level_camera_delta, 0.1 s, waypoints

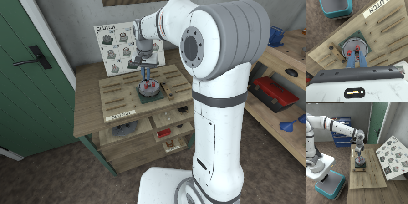R -34 422 531, 0 100 0, -99 0 15, 12. Camera 569, 0 76 66, 100 0 0

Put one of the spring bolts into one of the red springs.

R497511499500498500488
